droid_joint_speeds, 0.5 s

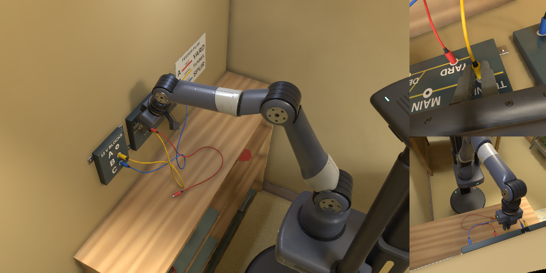R joints -9 39 53 -4 64 11, 688 84 269, 41 1 -91, 2 100 2, 12. Torso joints 479. Base. Camera 75 841 1235, 32 -61 -73, -89 -46 0

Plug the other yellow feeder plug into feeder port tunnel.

[0.01, 0.08, -0.13, 0.00, 0.05, -0.01, 1.00, 0.000, 0.000, 0.000, 0.000]
